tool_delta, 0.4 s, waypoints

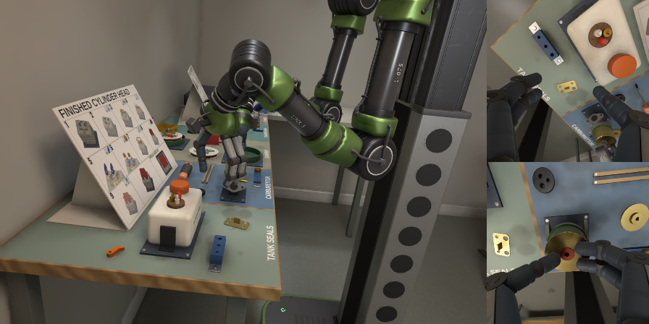R 9 323 887, -1 100 0, 5 0 100, 17, tips 0 -17 129, 12 17 131, -12 17 131. L -32 266 658, 1 100 1, -73 0 68, 68, tips 0 43 145, 12 -42 147, -12 -42 147. Base. Camera 426, 3 34 94, 100 -9 0

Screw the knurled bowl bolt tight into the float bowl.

R501500437500500500502t500499501i500500500m500501500 L500500496500500500501t500500500i500500500m500500500 B500500500
